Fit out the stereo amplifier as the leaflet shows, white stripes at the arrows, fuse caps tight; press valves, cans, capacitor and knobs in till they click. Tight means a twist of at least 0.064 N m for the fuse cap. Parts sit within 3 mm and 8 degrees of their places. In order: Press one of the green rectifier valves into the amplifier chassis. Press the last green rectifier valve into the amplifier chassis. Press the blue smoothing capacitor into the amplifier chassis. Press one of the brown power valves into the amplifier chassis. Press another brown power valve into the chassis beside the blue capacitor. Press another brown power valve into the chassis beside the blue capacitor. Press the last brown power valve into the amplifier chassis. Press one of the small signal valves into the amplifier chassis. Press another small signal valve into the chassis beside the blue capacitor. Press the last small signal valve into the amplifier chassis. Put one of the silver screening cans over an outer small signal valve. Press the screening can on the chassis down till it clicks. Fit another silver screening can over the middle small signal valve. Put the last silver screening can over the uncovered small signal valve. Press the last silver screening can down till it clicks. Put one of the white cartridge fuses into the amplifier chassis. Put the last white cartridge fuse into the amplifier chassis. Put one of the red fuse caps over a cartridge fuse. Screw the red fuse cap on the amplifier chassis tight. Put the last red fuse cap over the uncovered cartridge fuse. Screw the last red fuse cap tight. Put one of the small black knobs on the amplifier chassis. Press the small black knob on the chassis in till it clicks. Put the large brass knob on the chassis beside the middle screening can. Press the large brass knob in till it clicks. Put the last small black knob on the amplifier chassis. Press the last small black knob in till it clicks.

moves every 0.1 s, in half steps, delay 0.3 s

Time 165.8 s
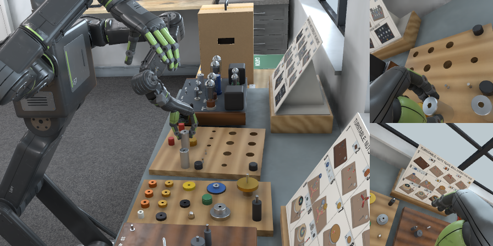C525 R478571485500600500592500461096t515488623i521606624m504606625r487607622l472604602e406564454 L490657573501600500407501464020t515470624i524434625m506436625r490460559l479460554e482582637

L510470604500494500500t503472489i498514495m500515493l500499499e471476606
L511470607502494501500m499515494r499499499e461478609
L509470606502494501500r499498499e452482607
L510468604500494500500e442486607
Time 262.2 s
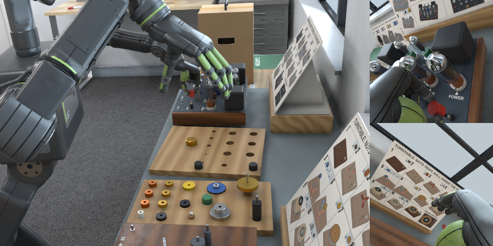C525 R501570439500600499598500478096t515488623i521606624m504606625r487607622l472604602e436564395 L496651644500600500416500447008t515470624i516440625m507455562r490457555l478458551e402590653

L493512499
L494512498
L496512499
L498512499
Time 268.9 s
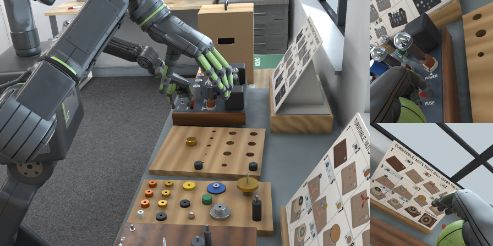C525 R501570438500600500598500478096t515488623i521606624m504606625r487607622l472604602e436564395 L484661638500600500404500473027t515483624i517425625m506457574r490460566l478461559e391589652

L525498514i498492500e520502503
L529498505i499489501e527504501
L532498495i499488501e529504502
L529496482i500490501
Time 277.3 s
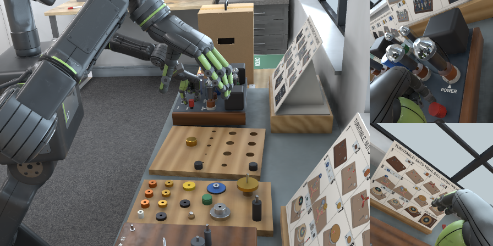C525 R501570439500600499598500478096t515488623i521606624m504606625r487607622l472604602e436564395 L495660644500600500416500446014t515476624i515438626m506457574r490460566l478461559e403591653

Lt502478492m500500497r500500497l501500498
L499496494500506500500m500500497r500500497l500500498
L500496497500512500500t503478492m500500497r500500497l500500498
L498496496498516499500
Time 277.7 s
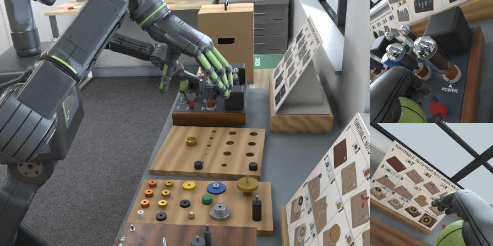C525 R501570439500600499598500478096t515488623i521606624m504606625r487607622l472604602e436564395 L495660644500600500416500446006t515469623i519440625m506456570r490460562l479461556e403591653

L498496496500518500500m500500497r500499497l500499498
L498496496500518500500
L499496494500518500500
L499496494500528500500m500499498r500499499l500499499
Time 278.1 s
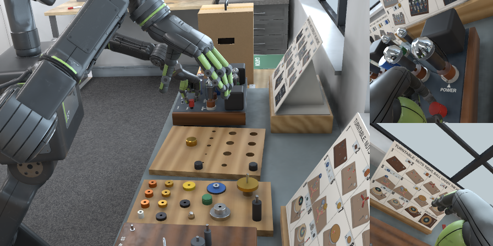C525 R501570439500600499598500478096t515488623i521606624m504606625r487607622l472604602e436564395 L495660644500600500411500454006t515469623i516440624m507456566r490460559l479460554e402591653

L498496493500542500500
L498496493498550499500
L497496498500488500500r499499499l500499499
hold
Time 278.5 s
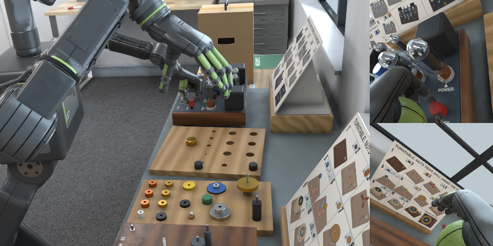C525 R501570439500600499598500478096t515488623i521606624m504606625r487607622l472604602e436564395 L495660644499600500406499467006t516469623i516440624m507456564r490459557l478459552e400591653

L498496496
hold
hold
Lt500486496i503517494
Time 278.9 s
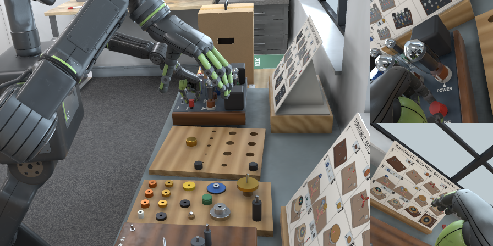C525 R501570439500600499598500478096t515488623i521606624m504606625r487607622l472604602e436564395 L495660644499600500405499470006t516469623i516440625m507455563r490458556l478458551e400591653

Lt500497499i501504499
Lt500501500i500499500
Lt500503500i500497500
Lt500506500i500493500m500500501r500500501l500500501
L498498499t500511501i500488500m500502504r500500503l501502503
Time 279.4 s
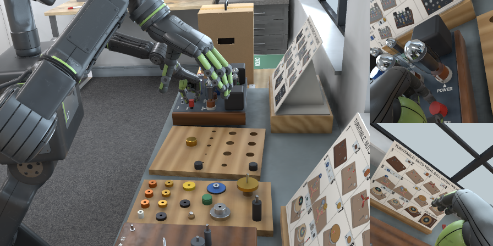C525 R501570439500600499598500478096t515488623i521606624m504606625r487607622l472604602e436564395 L495660644499600500405499470007t516469623i516439625m507455563r490458556l478458551e400591653

Lt499508501m500501507r500501504l501502506
Lm500501507r500502507l500501503
Lm499500506r500501505l501502503
Lm499500504r500499503l501502503
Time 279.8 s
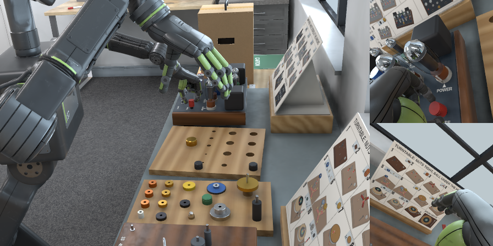C525 R501570439500600499598500478096t515488623i521606624m504606625r487607622l472604602e436564395 L495660644499600500405499470020t516478624i515429625m507457566r490458558l478459553e400591653

L498496499r500500502
L498490499r500500502
L498480499m500500501l500499501
L497462498
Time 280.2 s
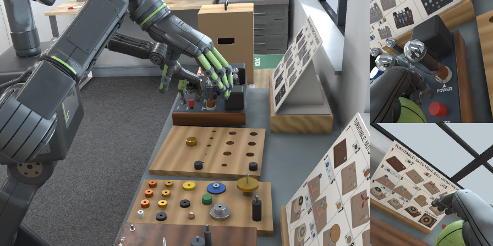C525 R501570439500600499598500478096t515488623i521606624m504606625r487607622l472604602e436564395 L495660644499600500405499470024t515480624i515425625m506457573r490459564l479461557e400591653

L497446488
L499436466
L500442442
L501470417
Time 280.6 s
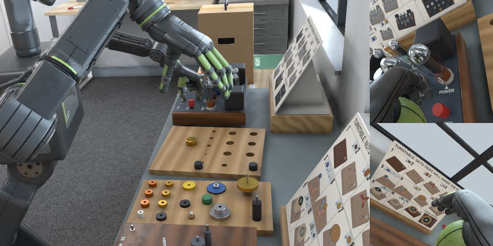C525 R501570439500600499598500478096t515488623i521606624m504606625r487607622l472604602e436564395 L495654644499600500405499470024t515480624i515425625m506457574r490459566l479461559e399590653

L503502401
L501520397
L501526397500502500500
L503528398
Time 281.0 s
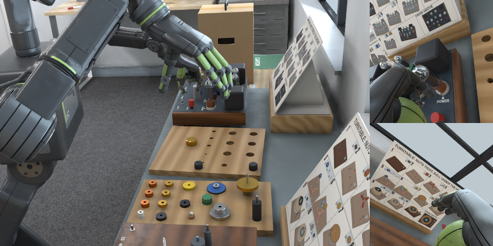C525 R501570439500600499598500478096t515488623i521606624m504606625r487607622l472604602e436564395 L495645632499600500405499470024t515480624i515425625m506457574r490459566l479461559e401590653

L503526398498502499500e579514483
L501526397e582512480
L502526400
L500528399
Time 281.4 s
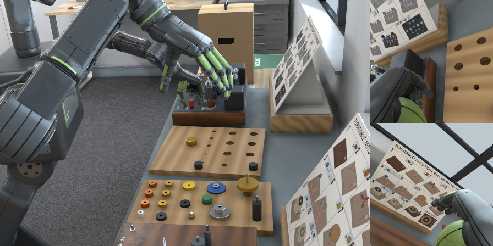C525 R501570439500600499598500478096t515488623i521606624m504606625r487607622l472604602e436564395 L497652607499600500404499471024t515480624i515425625m506457574r490459566l479461559e419594650

L501526397
L502526400
L503526401498502499500
L503526398e581534428
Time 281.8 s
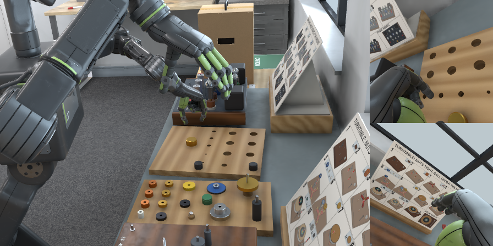C525 R501570439500600499598500478096t515488623i521606624m504606625r487607622l472604602e436565395 L498658585499600500404499471024t515480624i515425625m506457574r490459566l479461559e438599642

L502526403e577528420
L501522417
L499518433
L500512454
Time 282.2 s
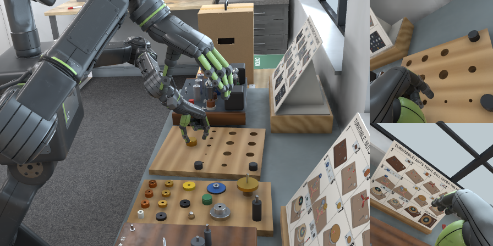C525 R501570439500600499598500478096t515488623i521606624m504606625r487607622l472604602e436564395 L499664565500600500404500472024t515480624i515425625m506457574r490459566l479461559e452605632

L499506472
L499502489
hold
hold
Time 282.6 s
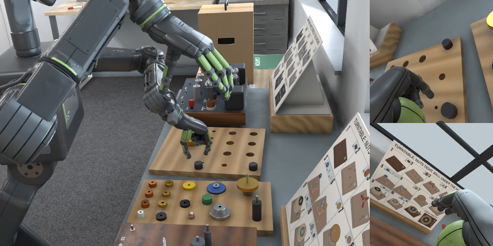C525 R501571438500600500598500478096t515488623i521606624m504606625r487607622l472604602e436564395 L499668549500600500404500472024t515480624i515425625m506457574r490459566l479461559e463611617

hold
hold
hold
L498498503
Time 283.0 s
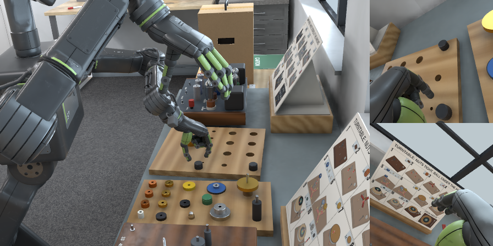C525 R501570438500600500598500478096t515488623i521606624m504606625r487607622l472604602e436564395 L499669548500600500404500472024t515480624i515425625m506457574r490459566l479461559e463611617

hold
L498498503
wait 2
L499504502
L499512502
L499520502
L500524500
L500520500
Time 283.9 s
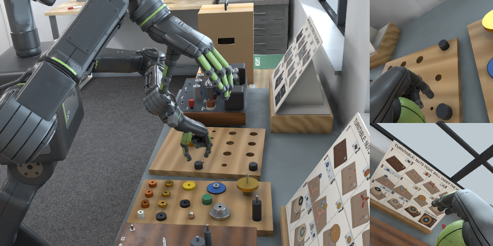C525 R501570438500600500598500478096t515488623i521606624m504606625r487607622l472604602e436564395 L499669549500600500404500472024t515480624i515425625m506457574r490459566l479461559e463611617

L499512502
hold
hold
hold
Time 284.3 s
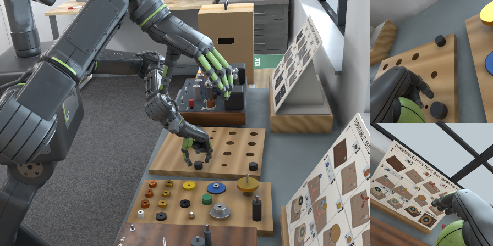C525 R501570438500600500598500478096t515488623i521606624m504606625r487607622l472604602e436564395 L500674549500600500404500472024t515480624i515425625m506457574r490459566l479461559e462614617

Lt500495500i500504500
hold
hold
Lt500496500i500503500
Li500503500
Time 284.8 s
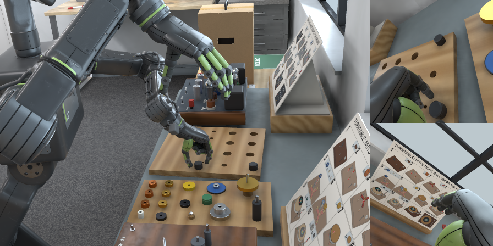C525 R501570438500600500598500478096t515488623i521606624m504606625r487607622l472604602e436564395 L500674549500600500404500472021t515478624i516427625m506457574r490459566l479461559e462614617

Lt500496500i499504500
Lt500496500
Lt500496500i500504500
Lt500496500i500504500
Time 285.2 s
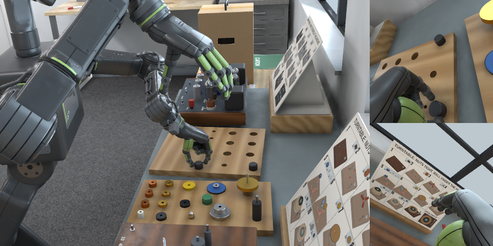C525 R501570438500600500598500478096t515488623i521606624m504606625r487607622l472604602e436564395 L500674549500600500404500472014t515473624i516431625m506457574r490459566l479461559e462614617

Lt499500500i500501500
Lt500495499i500505499m500500499
Lt501490497i501510497m500500497r500500497l500500497
Lt502487496i502513496l501500497
Lt501487496m500500497r500500497
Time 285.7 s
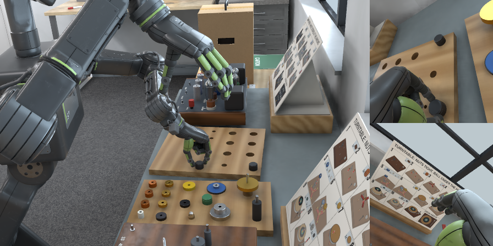C525 R501570438500600500598500478096t515488623i521606624m504606625r487607622l472604602e436564395 L500674549500600500404500472011t515471625i515432626m506457574r490459566l479461559e462614617

L499494502t501486496i502513497m500500497r500500497l501499498
L498484503m500500497l501499498e504486501
L497472510t501486496i501514496m500500497r500500497l500500498
L498458526i502515496m500500497r500499497l500500498
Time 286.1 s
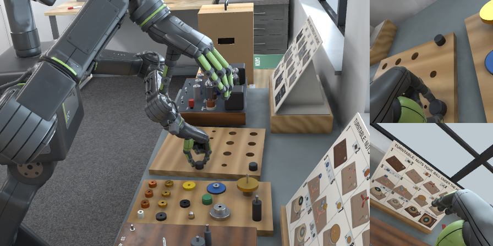C525 R501570438500600500598500478096t515488623i521606624m504606625r487607622l472604602e436564395 L500674549500600500404500472009t515469624i516434625m506457570r490459562l479461556e462614617

L495454552t501485496m500500497l500500498
L495462582m500500497r500499497l500499498
L494470602500498500500e432464581
L494472609m500499498r500499498l500499499e422462578
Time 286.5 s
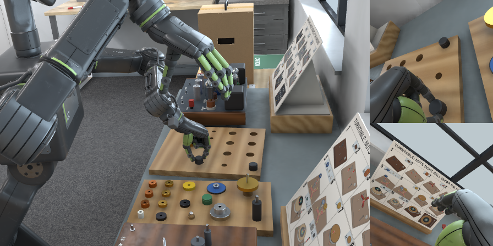C525 R501571438500600500598500478096t515488623i521606624m504606625r487607622l472604602e436565395 L500669551500600500404500472009t515469624i515434625m506457567r490459559l479460554e461611619

L495472608e415464571
L495472605e411464563
L495474605501498498500e408468553
L495474605
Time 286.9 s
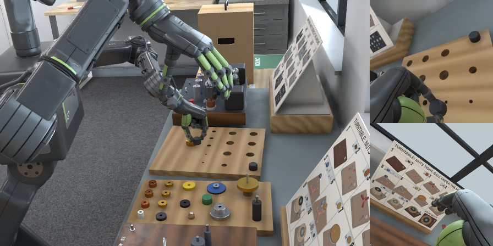C525 R501570439500600500598500478096t515488623i521606624m504606625r487607622l472604602e436565395 L499661574500600500404500471009t515469624i516434625m506456564r490458556l478459552e443601639

L495472605
L495474605
L496472606500498500500
L496472606
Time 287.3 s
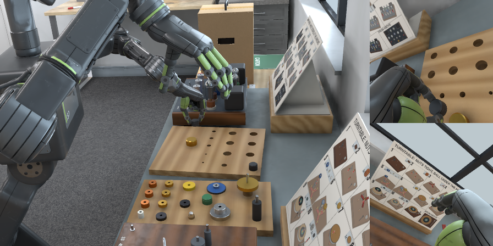C525 R501570439500600500598500478096t515488623i521606624m504606625r487607622l472604602e436564395 L498656597500600500405500470009t515469624i516434625m506456563r490458556l478459551e422595649

L496472606500498500500
L496474606
L495476605
L495478605502498501500
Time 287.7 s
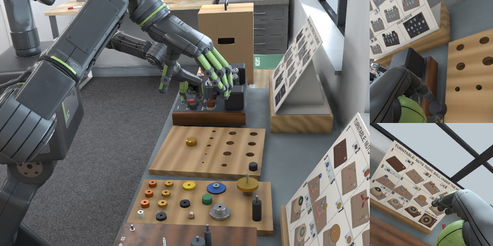C525 R501570439500600500598500478096t515488623i521606624m504606625r487607622l472604602e436564395 L497651617500600500405500470009t515469624i516434625m506456563r490458556l478459551e409592652

L494480606
L495484605501498498500
L496488606
L497490609t502485495m500499499l500499499
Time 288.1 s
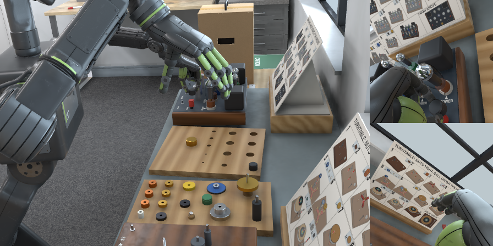C525 R501570439500600499598500478096t515488623i521606624m504606625r487607622l472604602e436564395 L496646641500600500405500468009t515469624i516434625m506456563r490458556l478459551e399589653

L495494608
L495496608500498500500
L495500608
L496508606
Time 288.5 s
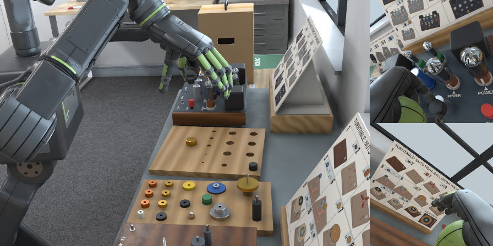C525 R501570439500600499598500478096t515488623i521606624m504606625r487607622l472604602e436564395 L495643664500600500405500467009t515469624i516434625m506456563r490457556l478459551e396589653

L496520606503498500500
L497532599
L497542586
L497548563e563516493
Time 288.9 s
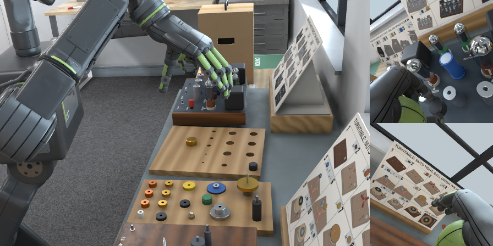C525 R501570439500600499598500478096t515488623i521606624m504606625r487607622l472604602e436564395 L494644688500600499406500467009t516468624i515434625m506455562r490457556l478458551e401590653

L497542540e547514491
L497528523e535512494
L495516509
L496504502500498500500
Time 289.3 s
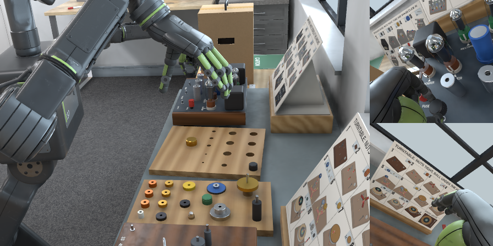C525 R501570439500600499598500478096t515488623i521606624m504606625r487607622l472604602e436564395 L493653707500600499406500466009t516468624i515434625m506455562r490457556l478458551e414593651

hold
hold
hold
hold
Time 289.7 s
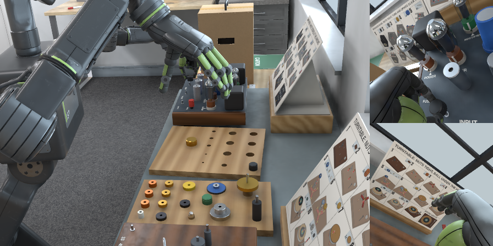C525 R501570439500600499598500478096t515488623i521606624m504606625r487607622l472604602e436564395 L493658710501600500406501465009t516468624i515434625m506455562r490457556l478458551e419595650

L498496496
L499494494
hold
L498496496
hold
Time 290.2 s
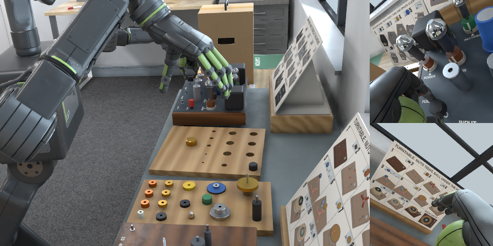C525 R501570439500600499598500478096t515488623i521606624m504606625r487607622l472604602e436564395 L493658710500600500406500465009t516468624i515434625m506455562r490457556l478458551e418595650

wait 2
L497498498
L494498498
L491500498503500500500
L490500500
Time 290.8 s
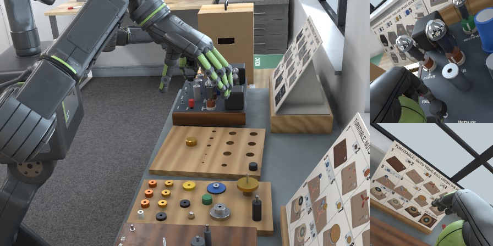C525 R501570439500600499598500478096t515488623i521606624m504606625r487607622l472604602e436564395 L493658710500600500406500465009t516468624i515434625m506455562r490457556l478458551e418595651

L490500500
L494500498
L497502498
L498504499
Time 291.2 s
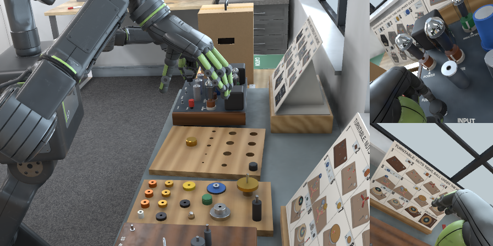C525 R501570439500600499598500478096t515488623i521606624m504606625r487607622l472604602e436564395 L492658710500600501406501465009t516468624i515434625m506455562r490457556l478458551e416595651

L500506497
L500508497
L497508498t502487496i502516495
L497506498
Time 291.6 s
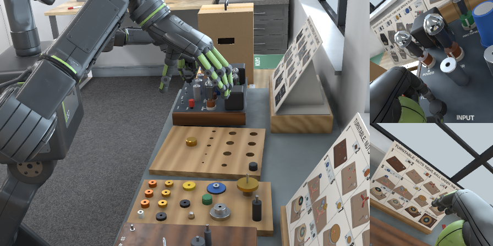C525 R501570439500600499598500478096t515488623i521606624m504606625r487607622l472604602e436564395 L491659710500600501406501465009t516468624i515434625m506455562r490457556l478458551e416595651

L497502498
hold
hold
L497496498t500492498i501509498
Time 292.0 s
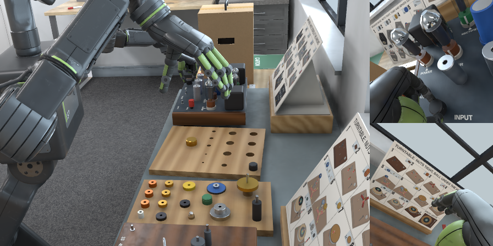C525 R501570439500600499598500478096t515488623i521606624m504606625r487607622l472604602e436564395 L491662710500600501406501465009t516469624i515434625m506455562r490457556l478458551e417596651

L497494498t500499500i500502500
L497488498t500502500i500498500
L497482498t500504500i500497500
L492478497t500507500i500495500m500500502r500501502l500501501
L488478493t499507500m500501506r500503503l501503503
